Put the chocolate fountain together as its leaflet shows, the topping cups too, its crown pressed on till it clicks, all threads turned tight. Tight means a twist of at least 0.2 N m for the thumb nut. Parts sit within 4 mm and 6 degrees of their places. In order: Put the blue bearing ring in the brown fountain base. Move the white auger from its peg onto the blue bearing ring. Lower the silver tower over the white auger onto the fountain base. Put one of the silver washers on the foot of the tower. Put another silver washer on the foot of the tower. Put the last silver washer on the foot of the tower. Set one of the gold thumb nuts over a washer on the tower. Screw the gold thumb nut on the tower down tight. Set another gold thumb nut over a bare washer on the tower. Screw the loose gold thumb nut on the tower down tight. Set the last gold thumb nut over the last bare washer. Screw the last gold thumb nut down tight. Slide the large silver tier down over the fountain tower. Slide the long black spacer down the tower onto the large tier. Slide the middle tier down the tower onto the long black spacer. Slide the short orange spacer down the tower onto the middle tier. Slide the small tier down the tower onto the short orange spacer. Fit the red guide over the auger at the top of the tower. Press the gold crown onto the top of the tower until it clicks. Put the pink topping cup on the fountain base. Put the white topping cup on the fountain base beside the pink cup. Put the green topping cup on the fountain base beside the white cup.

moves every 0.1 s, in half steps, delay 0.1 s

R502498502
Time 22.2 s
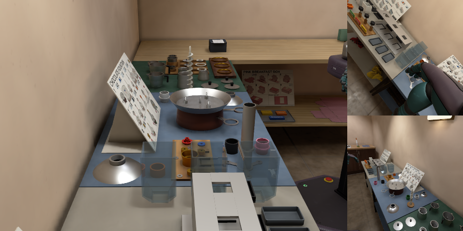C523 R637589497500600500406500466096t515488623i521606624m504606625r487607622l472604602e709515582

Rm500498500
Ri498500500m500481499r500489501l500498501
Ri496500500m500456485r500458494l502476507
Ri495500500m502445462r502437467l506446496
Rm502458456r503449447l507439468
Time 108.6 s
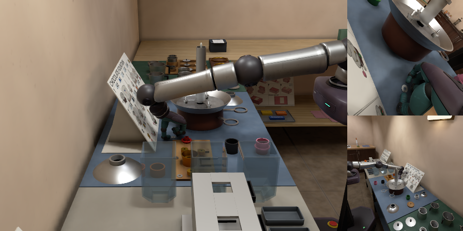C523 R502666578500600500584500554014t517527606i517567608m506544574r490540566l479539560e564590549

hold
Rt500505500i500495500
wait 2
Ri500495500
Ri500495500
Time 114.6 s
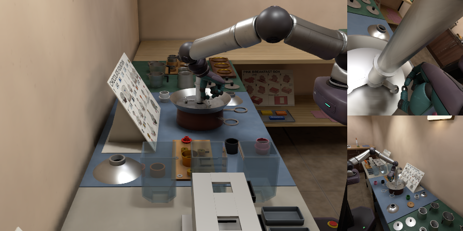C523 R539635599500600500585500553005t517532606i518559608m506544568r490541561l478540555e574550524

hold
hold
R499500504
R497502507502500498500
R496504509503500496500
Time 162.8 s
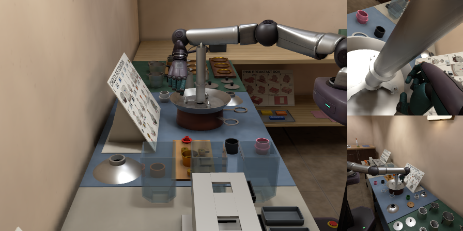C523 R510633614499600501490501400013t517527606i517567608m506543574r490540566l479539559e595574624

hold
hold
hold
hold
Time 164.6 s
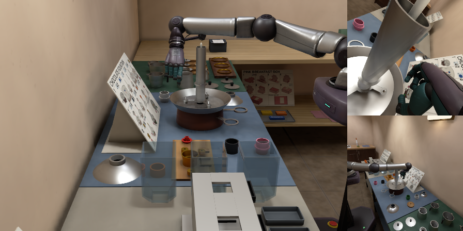C523 R508621614500600500491500400037t518515620i517584624m505548598r490540566l479539559e593569620

Rt499474503i505519501m498556527
Rt498487499i504509498m502535507
Rt498494499m502517500
hold
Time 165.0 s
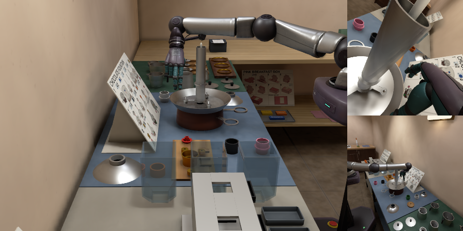C523 R508621614500600500491500400096t515489623i523605624m505602625r490540566l479539559e593569620

hold
hold
R502480490500502500500t500505501i500492501m500494500e502498502
R500462480500504500500t500511501i500485501m500488500
R495442452500512500500t500515501i500486501m500488500
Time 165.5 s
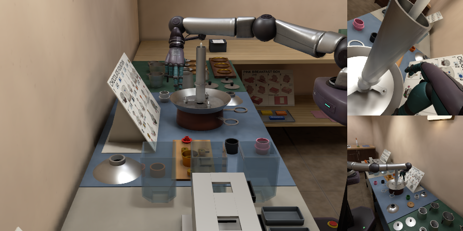C523 R508621614500600500490500400096t515489623i523604625m507605625r490540566l479539559e593569620

R492434425500522500500t500513500i500488500m500488500
R489442394500534500500t500512500i500488500m500488500
R489460374500542500500t500513500i500489500m500488500e537458519
R491488362500546500500t500506500i500495500m500490500e534466516
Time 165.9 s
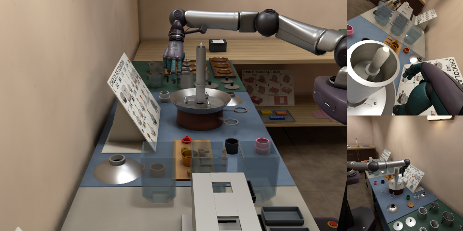C523 R507612605500600501481501402066t515506624i523585626m506588625r490540566l479539559e596563622

R494514358500546502500t500504500i500497500m500495500
R498536359498546502500t500499500i500499500m499500500
R504554362498544502500t501509499i500494499m500496499r500501499l500500499
R509568367498540502500t500503500i500499500m500498500r499500500l500500501
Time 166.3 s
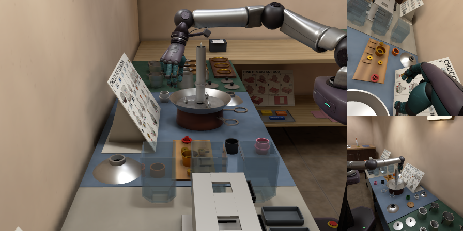C523 R505612583500600501457501410052t515513624i523579626m506580625r490540566l479539559e601557624

R514578372500536502500t501511499i500494499m500493499r500500499l500500499e487480483
R519586379500532502500t500498500i500502500m500501500r500500501l500500501e478480476
R522590384500528502500
R525596391498522502500m500503501
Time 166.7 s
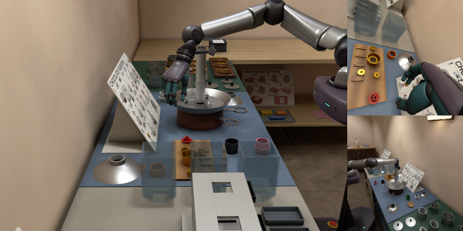C523 R507623563501600501439501421039t516521624i523575625m506575625r490540566l479539559e599553622

R527598397498518502500
R525594419500512502500
R521586443500508500500
R514574470
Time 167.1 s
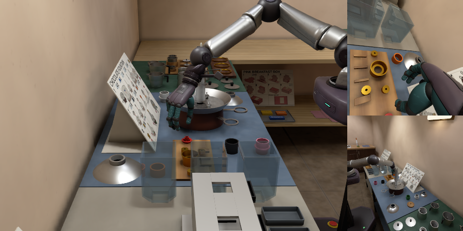C523 R511641545500600500430501428047t515516624i523578625m506578626r490540567l479539560e591549613

R509562485
R505540495
R502520498
hold
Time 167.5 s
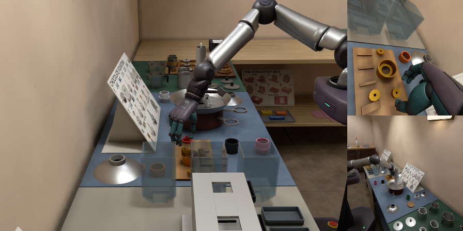C523 R512650542501600500430501429047t515516624i523578625m506578626r490540567l479539560e588551611

R500500500
hold
hold
R502508500t500505501i500496501m500495500
R502518500500500502500
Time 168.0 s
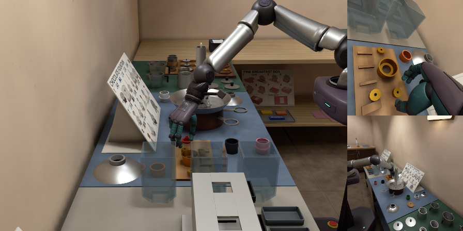C523 R512651542501600500430501429046t515517624i523577625m506577626r490540567l479539560e588552611

R502532500t500505500i500495500m500495500
R502538500t500505500i500494500m500495500e490526500
R502538500t500505500i500494500m500495500e490526500
R502530500i500494500m500495500e492522500
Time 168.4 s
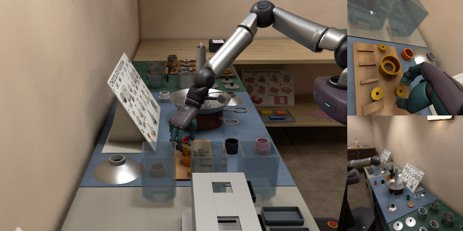C523 R512656542500600500430500429032t516523625i523570626m506570626r490540567l479539560e586555610

Rt499505500i500494500m500494500e494514499
Rt499505500i500494500m500495500
R502502500t500506500i500494500m500494500
Rt500506500i500494500m500494500
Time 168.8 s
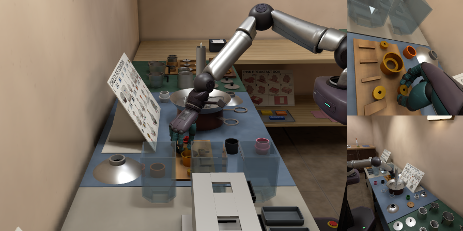C523 R512659542500600500430500429022t515528625i523564626m506565626r490540567l479539560e586557610

Rt500502499i500498499m500499499
Rt501508497i499496498m500497498r500500499l500500499
Rt501515495i499493497m500494496r500500497l500500497
Rt502519494i499491497m500492496l501500497
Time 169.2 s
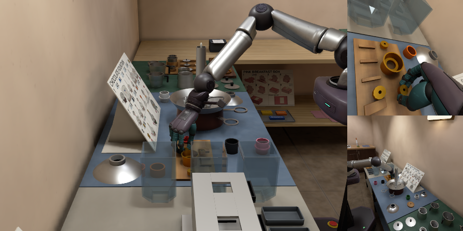C523 R512659542500600500430500429019t515529624i524562625m506563625r490540566l479539559e586557610

Rm500492497r500500497
Rr500500497l501501497
Rt502517495r500500497
Rr500500497
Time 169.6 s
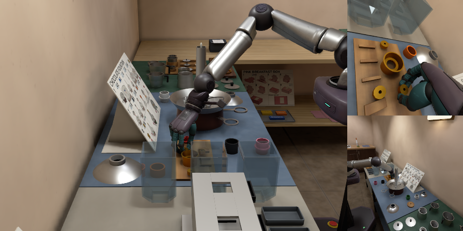C523 R512659543500600500430500429018t515530624i524562625m507563625r490540562l479540556e586557610

R502488500r500500497l500500498
R502474500
R502452502r500501497l500500498
R502432502500498500500
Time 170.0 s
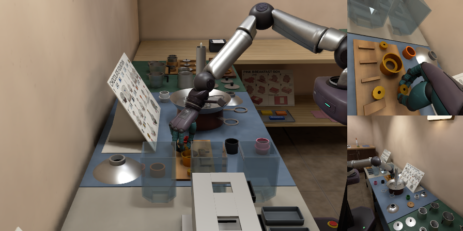C523 R512656543500600500429500429018t515530624i524562625m507563625r491540559l479540553e587555611

R502412509500488500500
R505392519500476500500r499501499l500501499
R506380532500462500500e547526556
R506372542498450500500
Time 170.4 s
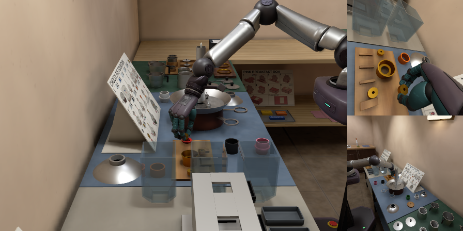C523 R512641545500600501437500422018t515530624i524562625m507563625r490542557l479541552e593553616

R505370548498442500500i498491497r500501499l500501499
R500368553498438500500
R499374551500438498500
R498382544500444498500
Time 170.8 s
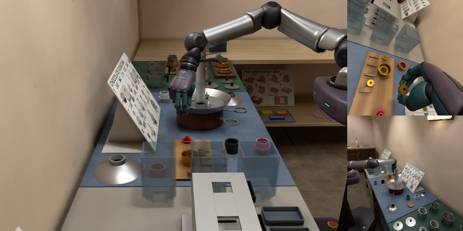C523 R512623552499600500460500408018t515530624i524562625m507563625r490542556l478542551e597557621

R497400536500454498500
R497422528500466500500e481500484
R497448518500478500500e484502487
R498470510e489504492
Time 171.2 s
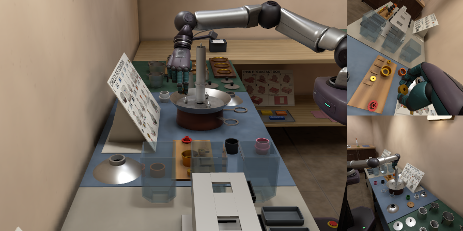C523 R511608558499600500484500401018t515530624i524562625m507563625r490542556l478542551e595556619

R500486502500494498500e491502492
R502494500e495500495
Re496502497
R502500500500500500500
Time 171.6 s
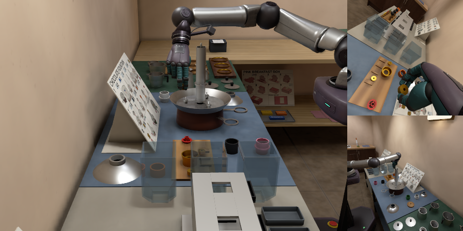C523 R511605559500600500488500401018t515530624i524562625m507563625r490542556l478542551e593557618

R502498500
B500499500
Rt503517495m499491497r500501500 B500491500
B500477500
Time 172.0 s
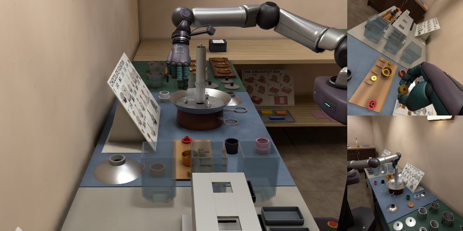C523 R511605559500600500488500401018t515530624i524562625m507563625r490542556l478542551e593557618

B500462500
B500450500
B500443500
B500442500
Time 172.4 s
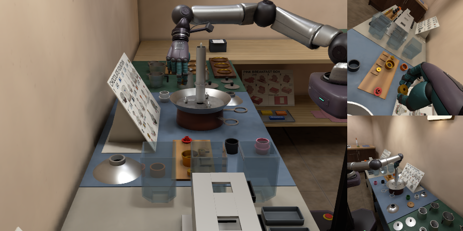C523 R511605579500600500488500401018t516530624i524562625m506563625r490543556l478542551e593557638

B500447500
B500458500
B500473500
hold
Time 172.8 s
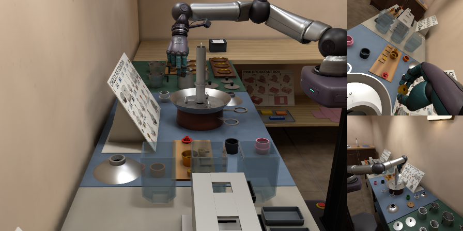C523 R511605598500600500487500401018t516530624i524562625m506562625r490543556l478542551e593557656

hold
hold
hold
hold
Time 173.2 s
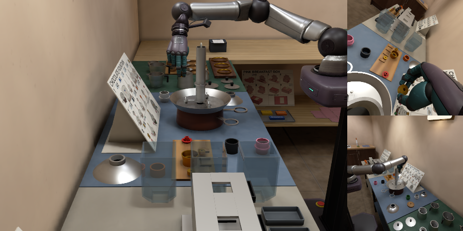C523 R511605596500600500488500401018t516530624i524562625m506562625r490543556l478542551e593557656

hold
hold
hold
R501502506500492500500
R499508514500480500500
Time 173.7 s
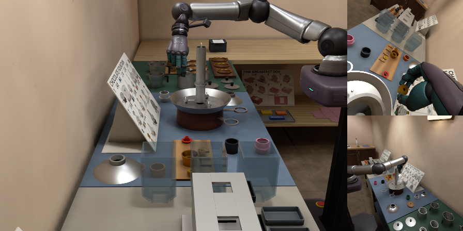C523 R511605597500600500488500401018t516530624i524562625m506562625r490543556l478542551e593557656

R497518528500464500500
R494530542500450500500
R492544553500438500500t501517495
R490556561500432500500
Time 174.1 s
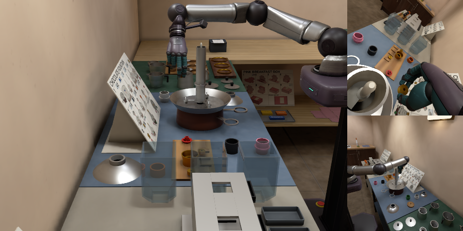C523 R510608602500600500507500400018t516530624i524562625m506562625r490543556l478542551e588562653

R492566564500432500500
R497574558500438500500
R508576546502452500500e467548469
R518574532502468498500
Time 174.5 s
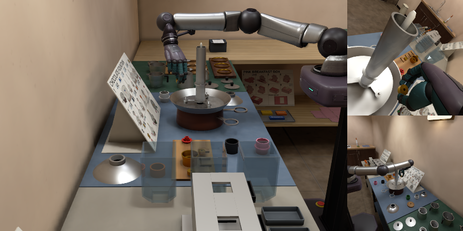C523 R508619611500600499542499409018t515530624i524562625m506563625r490543556l478542551e580569646

R525562517
R527550507
R520534502500498500500
hold
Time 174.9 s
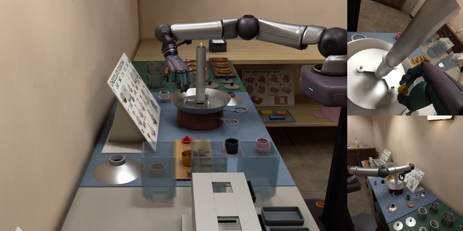C523 R511628614500600500551500414018t515530624i524562625m506563625r490543556l478542551e581573647

hold
hold
hold
R508500500
R514500501
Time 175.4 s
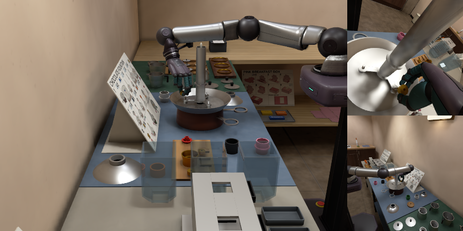C523 R512631614500600500551500414018t515530624i524562625m506563625r490543556l478542551e582574648

R516502501
R516502501
R512502500
R508502500
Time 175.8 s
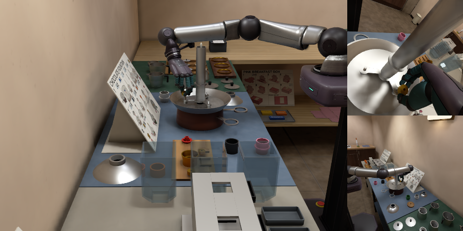C523 R514631615500600500551500414018t515530624i524562625m506563625r490543556l478542551e584574650

hold
hold
hold
R502504498
R502508498
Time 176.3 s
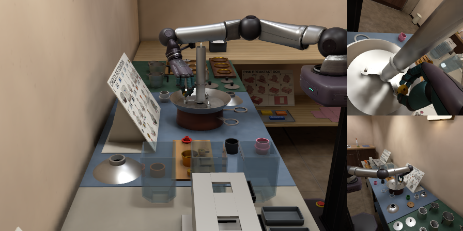C523 R515632615500600500551500414018t515530624i524562625m506563625r490543556l478542551e584574651

R502512498
R502512498
hold
R502504498
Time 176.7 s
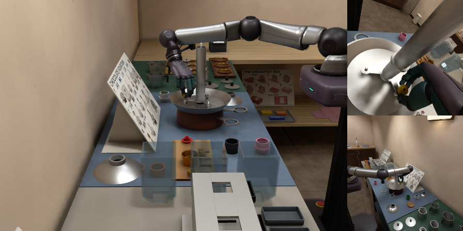C523 R515634615500600500551500414018t515530624i524561625m506562625r490543556l478542551e584575651

hold
hold
R502498498500536502500
R502500498500572502500e558502560
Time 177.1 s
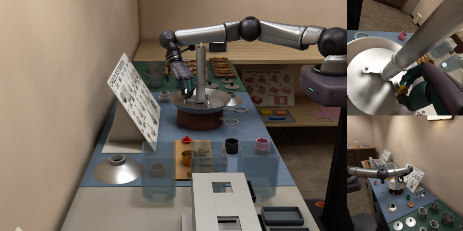C523 R515634615500600500551500414018t515529624i524561625m506562625r490543556l478542551e584575651

R504500499500602502500
R502500498498614500500
R503498496498618500500e600476574
R503498496498620500500
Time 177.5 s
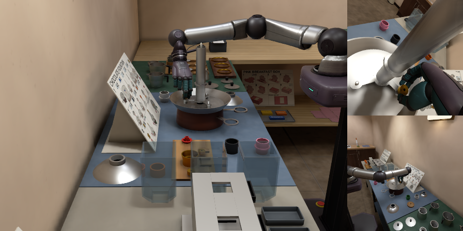C523 R515634615500600501509501400017t514529624i524561625m506562625r490543556l478542551e594574661

R503498496498620502500
R503498496498614502500
R503498496497584504500
hold
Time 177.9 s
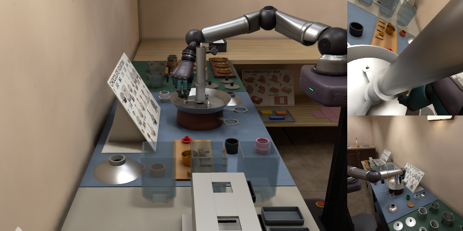C523 R515634614500600500441500419017t514529624i524561625m506562625r490543556l478542551e609561669

hold
hold
hold
hold
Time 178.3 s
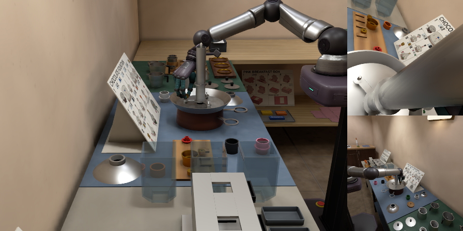C523 R515634614499600499430499428017t513529624i524561625m506562625r490543556l478542551e611558669

R502498500500492498500t502509498i499496499m500496498
R502498502499482496500t500499500i500499500m500499500
R500498502497454493500t500498500i500502500m500502500
R498498502496428491500t500496500i500504500m500504500e450580486
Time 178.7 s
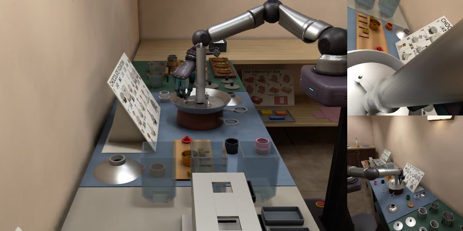C523 R515634614501600499437500422021t513528624i524562625m506564626r490543556l478542551e609561669

R498498502494408489500
R498498500494398487500
R498498498495394485500i500502500m500502500r500500501l500500501
R499498496497398483500t501500500m500501500r500499502l500499502e386534405
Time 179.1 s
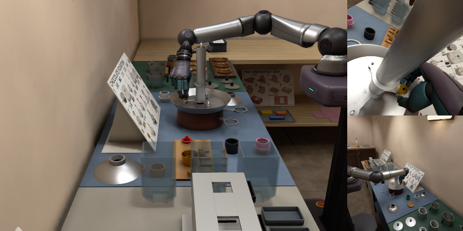C523 R515634615507600499477500403026t513525624i524565625m506567625r490543556l478542551e601571666

R501498494498426487500i500502500r500498503l500498503
R501498496501456492500t501501500r500499503l501498505
Rt501501500r500498507l500499503
Rl500500503
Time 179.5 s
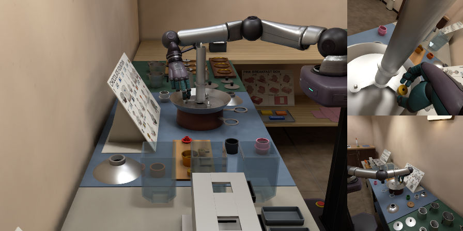C523 R515634614513599502517500401027t514526624i524567625m506568625r490541561l478540556e586575653

Rm501500500l500500502
R502498498500500500500r500500502
R507498495l500500502
R512498488
R517500483l501500501
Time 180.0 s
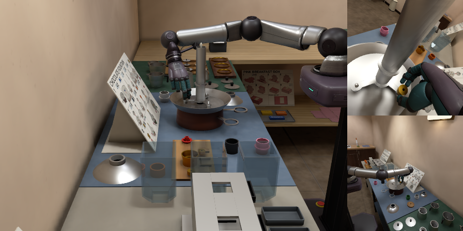C523 R515634614514599502517500402027t514526624i524567625m507568625r490540566l478540558e586575653

R518500481l501499501
R517500483
R517498485t502505499
R515498485t502508499
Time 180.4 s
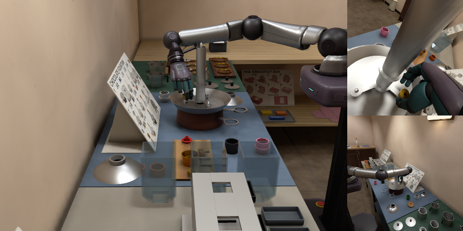C523 R517634612514599502517500401033t514520625i524567625m507568625r490540566l479539559e588574655

R513498484t501509499
R510498481t500510499
R506498481t499511498
R504498480500500500500t498510498
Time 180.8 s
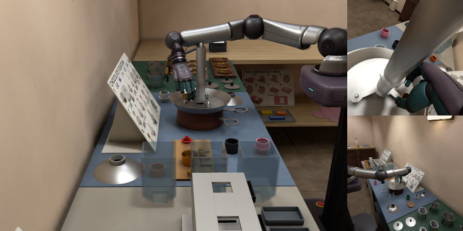C523 R519634610514599502517500401030t518523625i524567625m507568625r490540566l479539559e589574656

R500498480t497509498
R497498481t496507499
R495498481t495504499
R493498484t494501500
